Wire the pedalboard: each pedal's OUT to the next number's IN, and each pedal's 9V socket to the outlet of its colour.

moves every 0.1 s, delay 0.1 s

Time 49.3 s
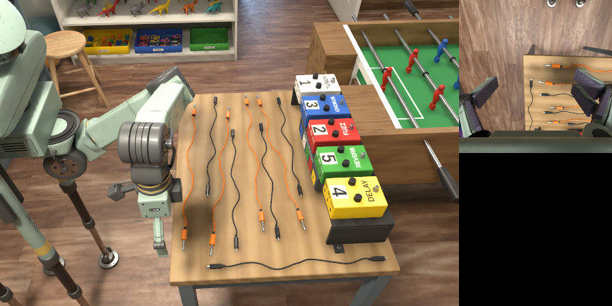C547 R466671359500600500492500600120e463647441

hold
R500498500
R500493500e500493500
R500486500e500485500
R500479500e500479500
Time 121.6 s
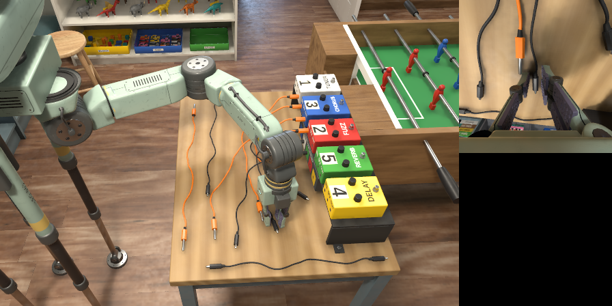C547 R528708388501600495597500523021e480656467

hold
hold
hold
hold
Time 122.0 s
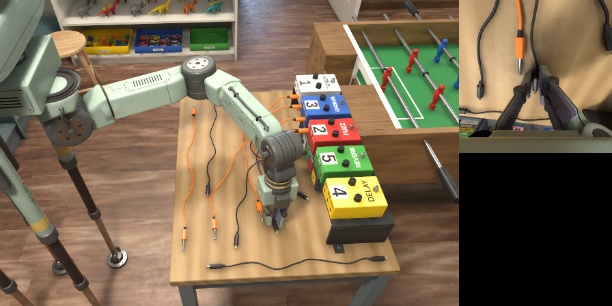C547 R528708388501600495597500523011e480656467

hold
hold
hold
R501481500500498500500e499486499
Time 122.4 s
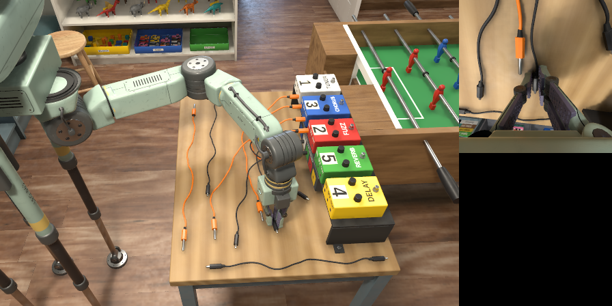C547 R528708388501600495597500523011e480656467

R501461500500495500500
R499448500500487500500
R500443501500479500500e497469495
R502444510500475500500e494467499
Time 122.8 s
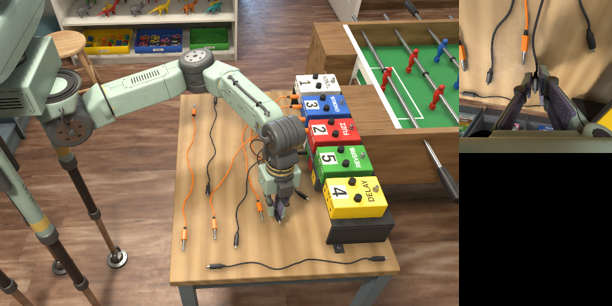C547 R528688388503600495591500541011e479645466

R504449523500474500500e490471507
R507469539500475501500e486483519
R510485553500474501500e483491529
R511496559500475501500e481497533
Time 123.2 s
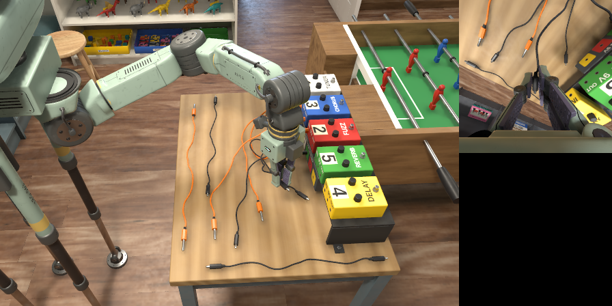C547 R531673401504600496572500569011e473636473

R511500559500475500500e481499531
R511501560501474500500e481500528
R511501559501475500500e481499525
R511500560500475500500e483500522
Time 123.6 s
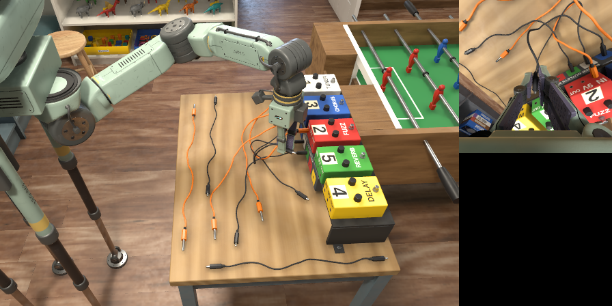C547 R536673430505600498537500593011e465636486

R510500559500475500500e483499520
R511501560501475500500e484500517
R511502558501476500500e488500513
R511510550500484500500e491505511
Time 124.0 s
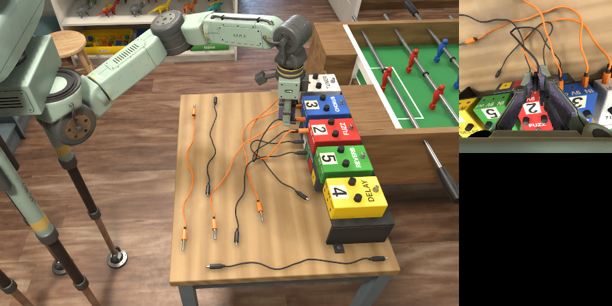C547 R541674455505600499501501600011e459636493

R511519541e494509509
R509524524501499500500
R506522508
R503514499
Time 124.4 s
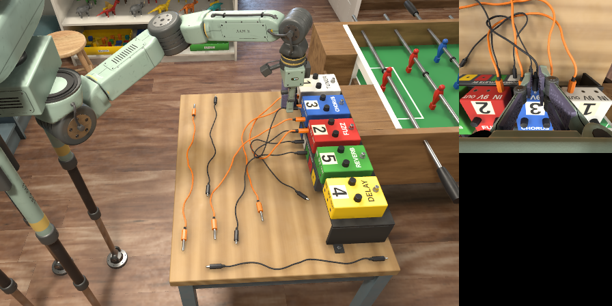C547 R544682467505600500495500600011e458640496

hold
hold
hold
R500500500
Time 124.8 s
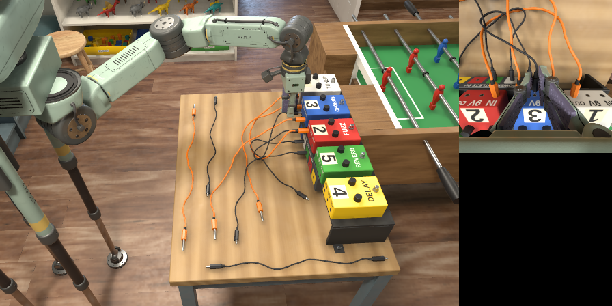C547 R544684467505600500495500600011e458641496

hold
R502500500
R505500500
R507501500
R507501500
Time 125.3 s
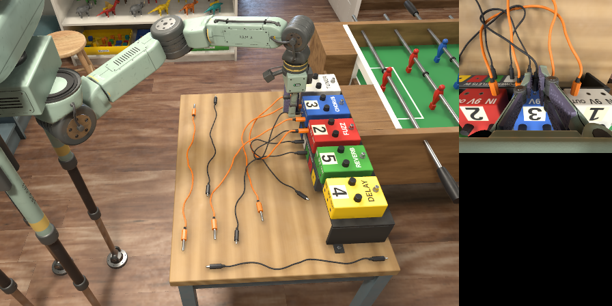C547 R546684467504600500495500600011e459641494

R507500500500500499500
R510500501500500498500
R511500501500500496500
R512500501501499495500
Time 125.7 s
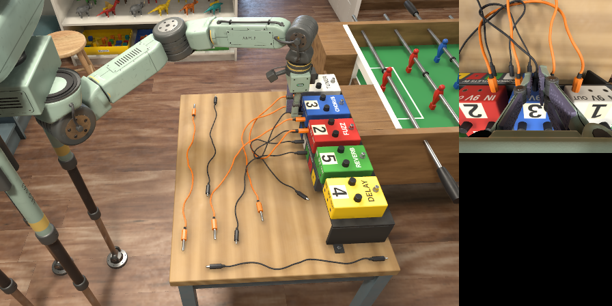C547 R548684467505600500495500600011e461642493

hold
R509500501
R508500501500500497500
hold
R507500501
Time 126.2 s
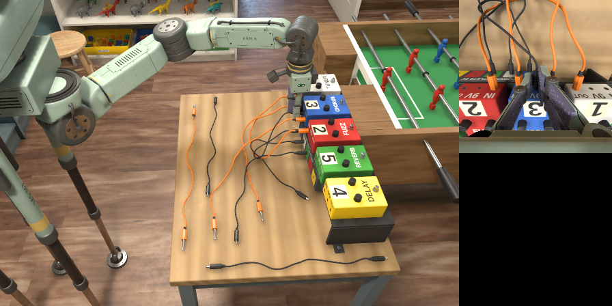C547 R549684466506600500495500600011e461642493

R504500501500500499500
R500499500500500500500
R499499500500500500500
hold
hold
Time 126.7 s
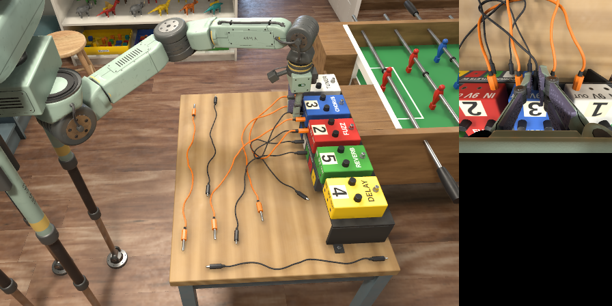C547 R549684466506600500495500600011e461642493

R500499500500500500510
R499499500500500500506
hold
hold
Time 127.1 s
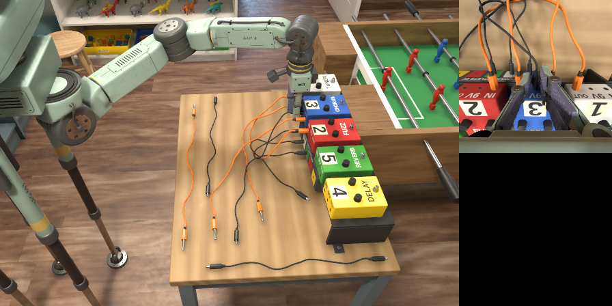C547 R548683466506600500495500600017e461642493

R498492498
R493477493e497485498
R489471479500504500519e499481495
R489479459500510500500e504488491
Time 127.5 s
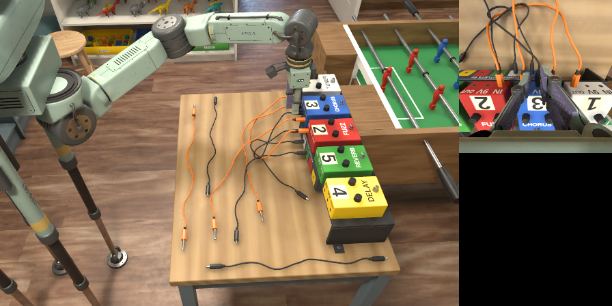C547 R545674460506600500499500600021e460637492

R491491445500516501500e509495487
R492498440500521501500e514499483
R493500440500524500500e516501481
R493502440500525500500e517503479
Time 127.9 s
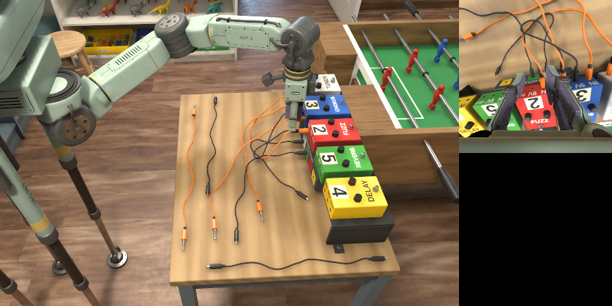C547 R542673434505600499530500595036e465636485

R494513446499525500500e516508482
R495532459499524500500e513517489
R497546474499523500500e509525497
R499549489500521500500e505528503
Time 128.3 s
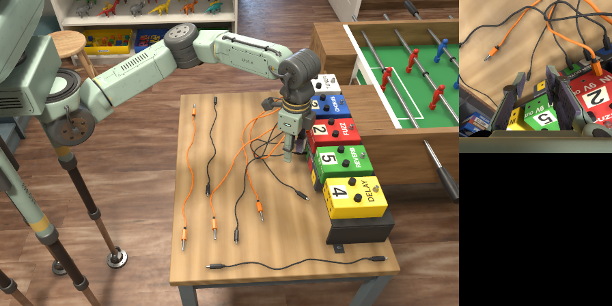C547 R540685419504600497559500581036e471642480

R499544498500515500500e502526506
R500535501e500518505
R500523501
hold
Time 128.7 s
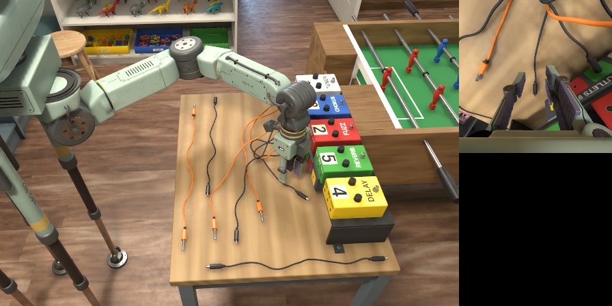C547 R540701419504600497569500572036e472650482

hold
hold
hold
R501510499502501502482
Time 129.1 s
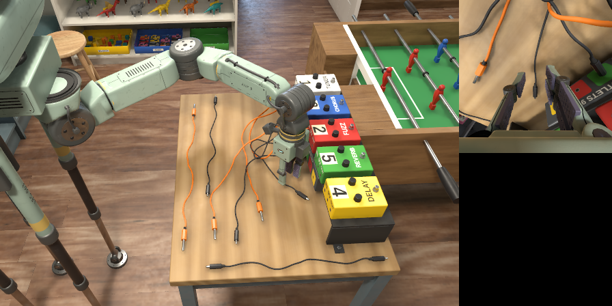C547 R540701419504600497569500573036e471650482

R501519498503502504500
R500521498503501503500
R500516500
R500508500500500500500
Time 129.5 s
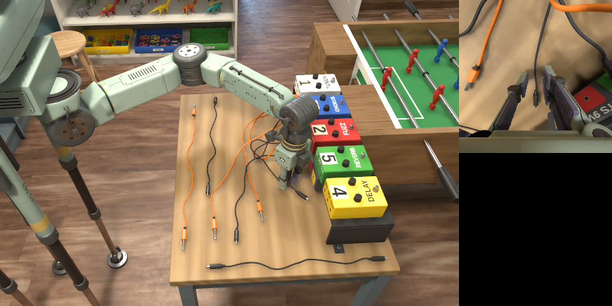C547 R540709418500600500570500572018e474654479

R500503500
hold
R500501500500500500482
hold
hold
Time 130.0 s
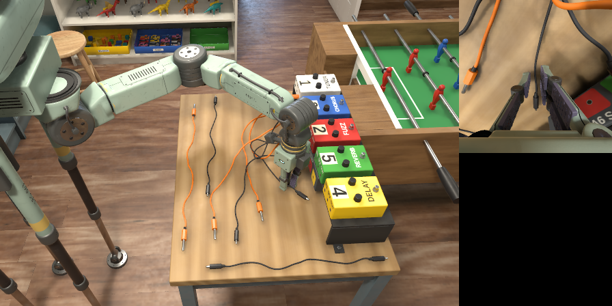C547 R540709418500600500570500572014e473654479

hold
hold
hold
hold
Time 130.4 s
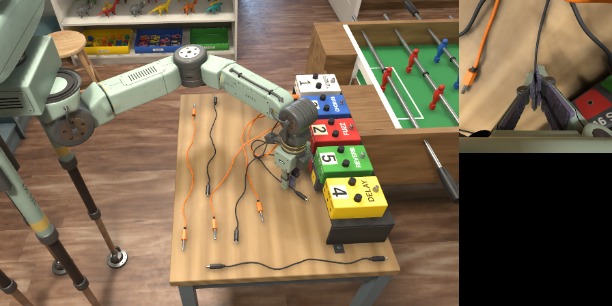C547 R540709418500600500570500572003e473654479

hold
R498500500
R490499502
R480498503e491497514
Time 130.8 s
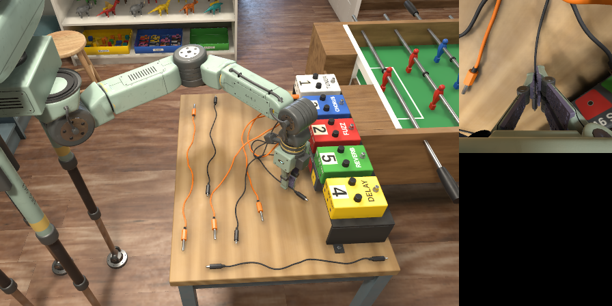C547 R537709419500600500570500572003e473654481

R475497504e488495517
R476497503500500500513
R486499502500500501500
hold
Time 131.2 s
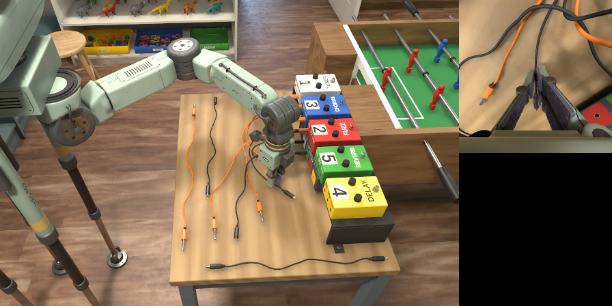C547 R529708420501600500570500572014e468653487

hold
R500498500500500500530
R500490500
R502482499
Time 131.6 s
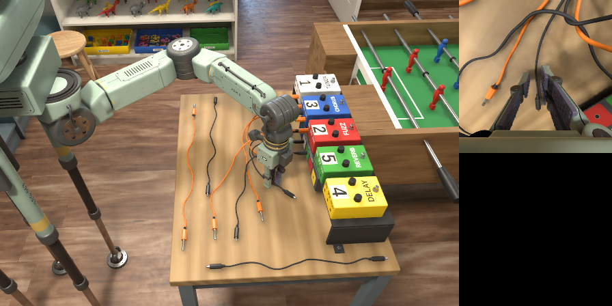C547 R529705420501600500570500572030e468652487

R510485494499500499500
R518492489498500499500
R523496486498499498500
R522496486498499497500e510496484
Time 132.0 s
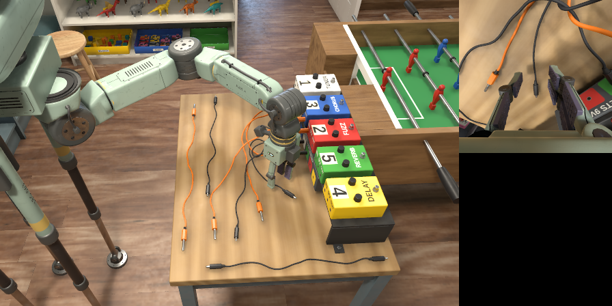C547 R537701415503600497569500572046e472651481

R513498492
R505499497499500499500
hold
hold
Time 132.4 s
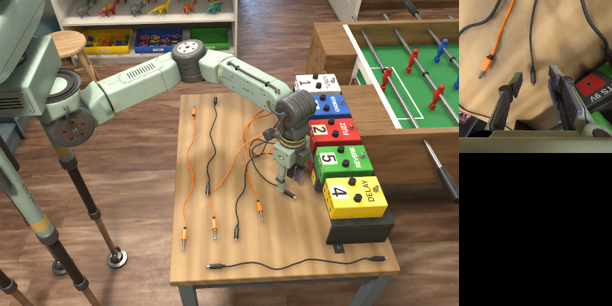C547 R539701414504600496569500572046e473650479

R499506497500497500475
R499511495500494500500
R499514496
R500513499
